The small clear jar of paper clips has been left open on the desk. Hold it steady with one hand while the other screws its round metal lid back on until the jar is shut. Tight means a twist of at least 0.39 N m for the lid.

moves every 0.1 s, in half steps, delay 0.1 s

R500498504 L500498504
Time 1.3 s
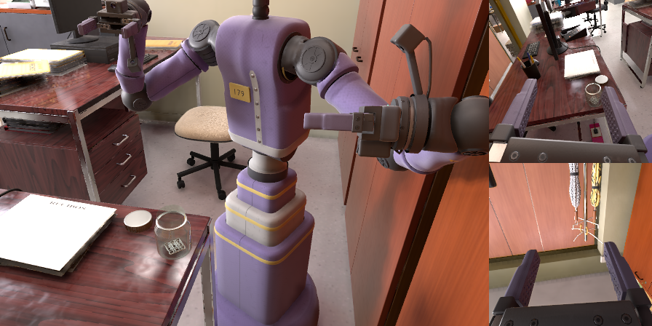C530 R434524415495507400600506496068e426574475 L518541354403507523524535591068e568568390

R501504503503500503500 L498500504
R501512498507498508500 L498504505
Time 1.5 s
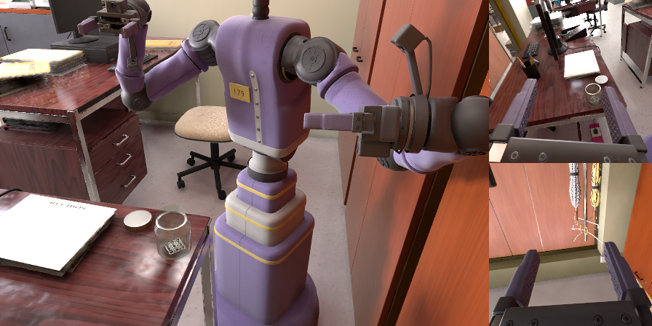C530 R434525415495508400600507496068e426574475 L518541354403507523524534591068e568568390

R503524493515496516500 L492512507502500501500
R505538489522496523500 L489518510504500500500
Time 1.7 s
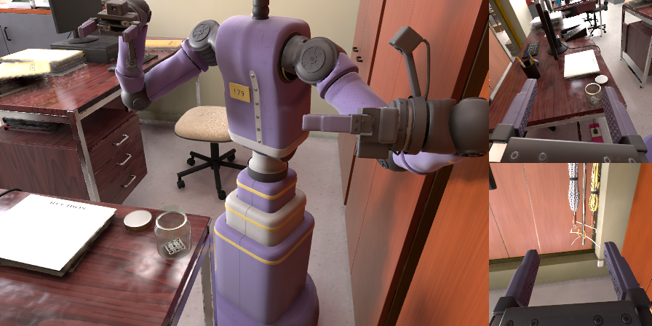C530 R434527414496513401599513498068e426574476 L517542354403507523524534591068e568569391

R505550485530494531500 L485526513504500500500
R506558481536490536500 L480532515504498500500
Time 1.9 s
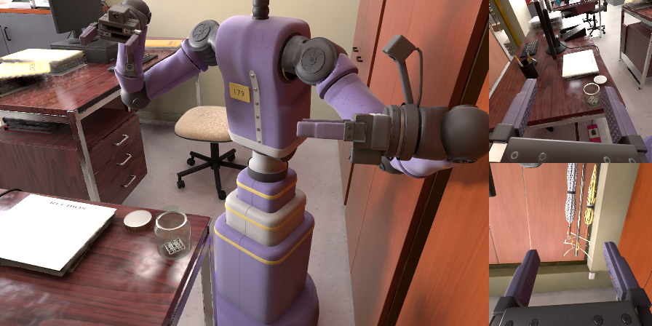C530 R435533412496523403597525502068e425573477 L515545355403506523524532592068e568571392

R507564479539486540500 L475540517507498499500
R506564481540482538500 L472546518509500500500
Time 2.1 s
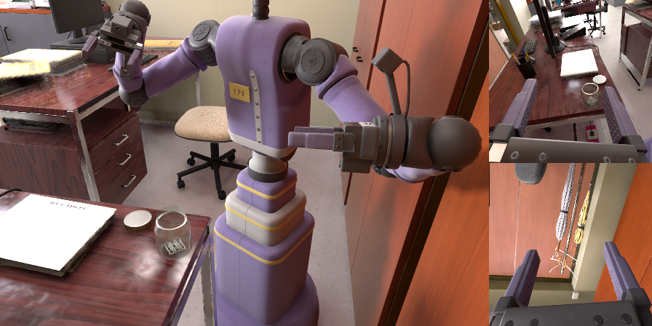C530 R435540409496537407592538511068e423571477 L513550357403506522523530593068e567575394

R508562482541480536500 L469552519509500500500
R508562482539478535500 L467554520509500500500
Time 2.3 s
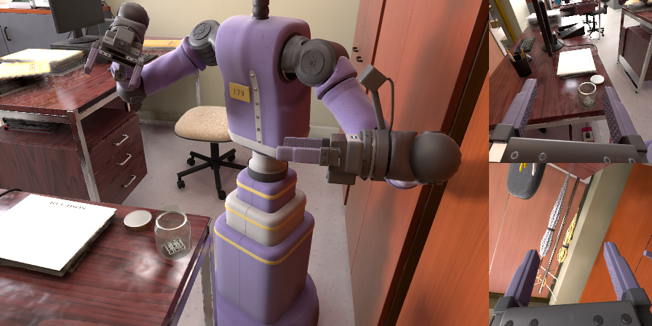C530 R436548406497551414584548525068e422568476 L509556358403505522523526594068e566579397

R508562482538474532500 L467554520509500500500
R507560484539472531500e502492470 L469554521510498498500
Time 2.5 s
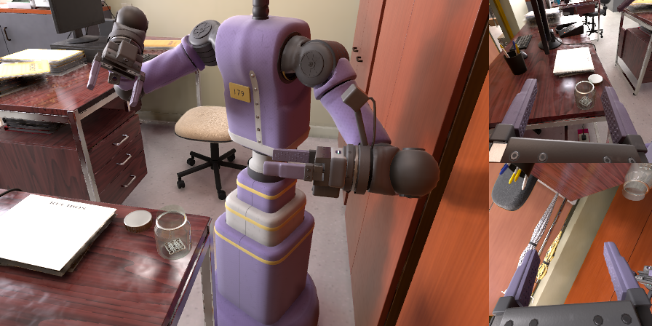C530 R437555404497562422574554540068e422567474 L505562360403504522523523595068e564583399

R507560484537470530500 L469552521510498498500
R508560482538468528500 L469552521509500500500
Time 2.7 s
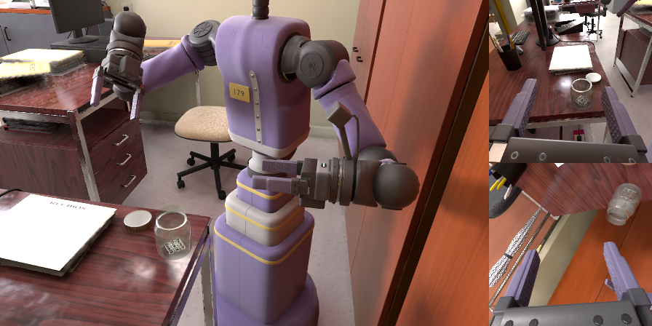C530 R438562402498573432562555556068e423566471 L502568362402504522522519596068e563586402

R507560484539466524500 L467554520509500500500
R509560484538464522500e504480467 L468554518509498500500
